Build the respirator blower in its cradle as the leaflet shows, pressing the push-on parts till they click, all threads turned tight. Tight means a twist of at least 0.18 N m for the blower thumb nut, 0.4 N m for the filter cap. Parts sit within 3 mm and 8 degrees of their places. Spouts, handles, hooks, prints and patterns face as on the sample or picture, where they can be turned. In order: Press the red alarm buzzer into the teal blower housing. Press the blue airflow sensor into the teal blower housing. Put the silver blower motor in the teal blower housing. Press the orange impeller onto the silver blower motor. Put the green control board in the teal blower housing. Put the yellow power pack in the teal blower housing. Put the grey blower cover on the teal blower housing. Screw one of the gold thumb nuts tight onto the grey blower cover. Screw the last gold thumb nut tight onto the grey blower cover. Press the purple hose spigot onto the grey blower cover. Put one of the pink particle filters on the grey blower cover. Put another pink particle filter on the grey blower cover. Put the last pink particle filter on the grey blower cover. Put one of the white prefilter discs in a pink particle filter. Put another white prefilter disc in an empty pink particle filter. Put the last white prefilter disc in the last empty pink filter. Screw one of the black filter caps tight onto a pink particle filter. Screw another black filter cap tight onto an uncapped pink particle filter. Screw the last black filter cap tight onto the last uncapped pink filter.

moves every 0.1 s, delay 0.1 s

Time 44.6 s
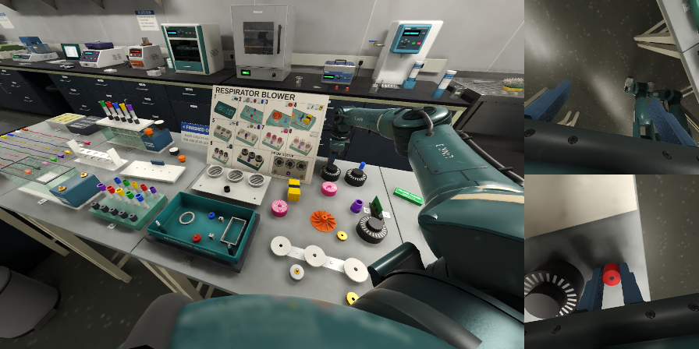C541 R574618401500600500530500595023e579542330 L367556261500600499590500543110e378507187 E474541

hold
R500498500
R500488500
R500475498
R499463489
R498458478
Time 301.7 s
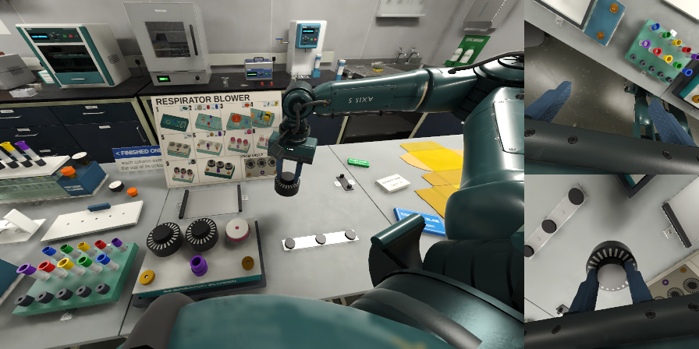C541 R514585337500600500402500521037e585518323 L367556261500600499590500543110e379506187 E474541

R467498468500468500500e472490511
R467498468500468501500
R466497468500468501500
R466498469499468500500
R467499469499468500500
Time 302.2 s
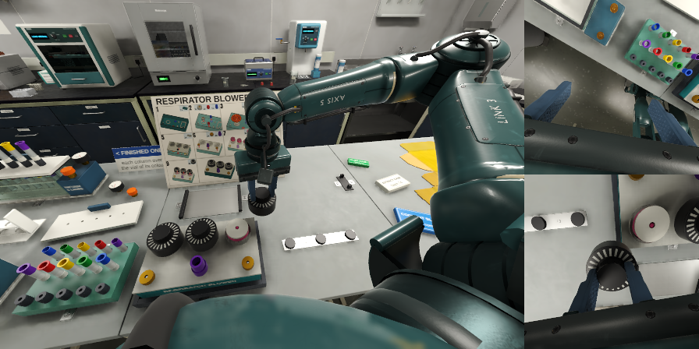C541 R496583320500600500408500461037e567514329 L367555261500600499590500543110e379506187 E474541

R472501473500471500500
R478505479500475501500
R488510488500484501500e482501502
R496512496500493500500
R500510500
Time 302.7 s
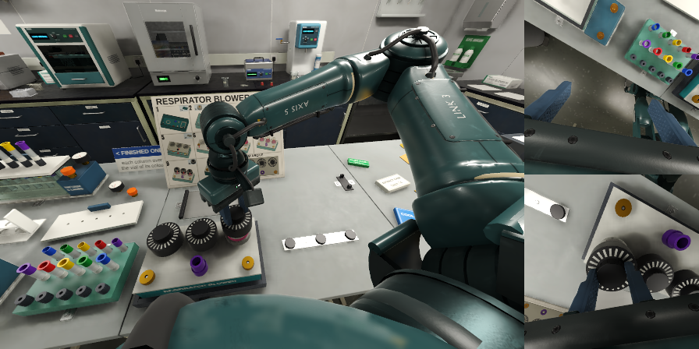C541 R485586309500600500433500426037e554514331 L367556261500600499590500543110e379506187 E474541

R500507501
hold
hold
hold
R501504499
R501508499
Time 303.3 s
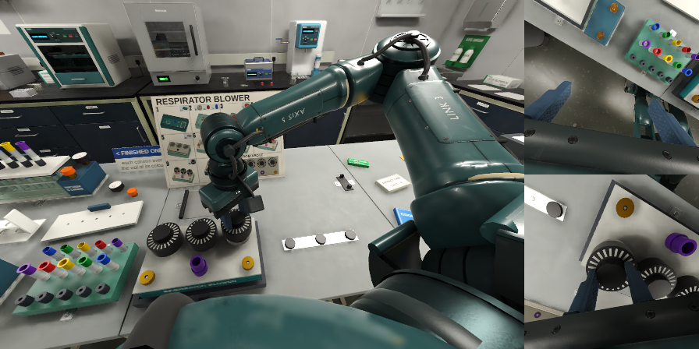C541 R485589310500600500433500425037e554515332 L367556261500600499590500543110e379506187 E474541

R500508500
R499505500
hold
R500501499
hold
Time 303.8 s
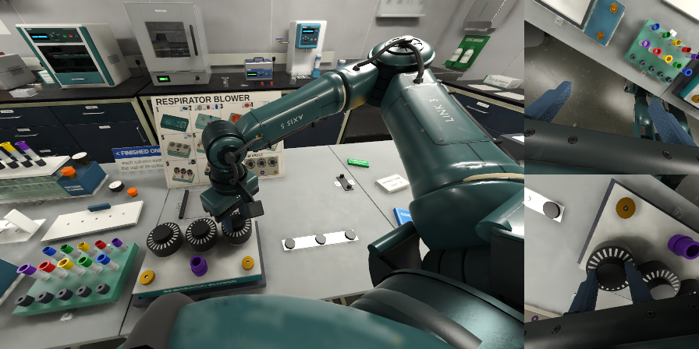C541 R485592309500600500433500426037e553516332 L367556261500600499590500543110e379506187 E474541

R501500499
R502500500
hold
R501500501
R500500501
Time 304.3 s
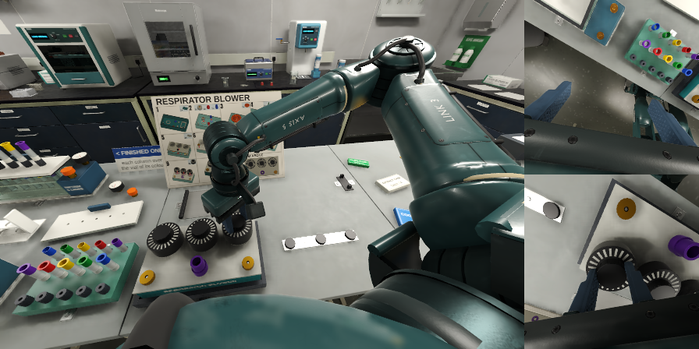C541 R485592309500600500433499425037e554516332 L367556261500600499590500543110e379506187 E474541

R499500501
hold
R499502500
R500503499
hold
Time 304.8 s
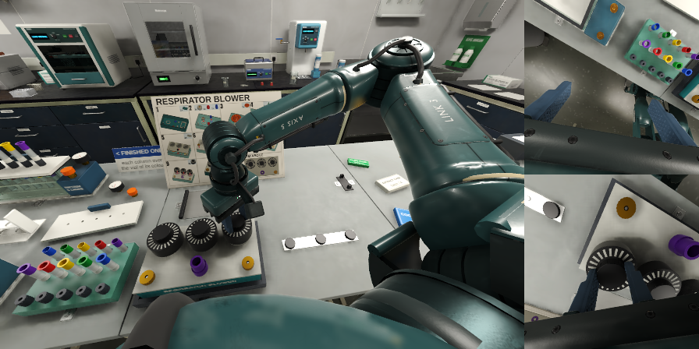C541 R485592309500600500433500426037e553516332 L367556261500600499590500543110e379506187 E474541

R501501500
hold
hold
R500500500500520500500
R500500500499540500500
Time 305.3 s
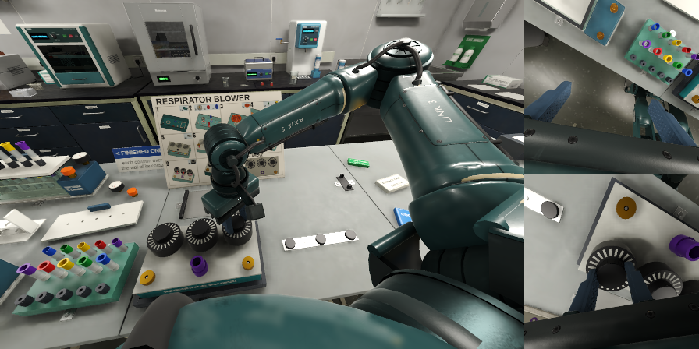C541 R485593309500600500431499428037e554517332 L367556261500600499590500543110e379506187 E474541

R500500500499548500500
R500500500499549500500e498492497
R501500500499549500500
R501500500499549500500
R501500500499549500500
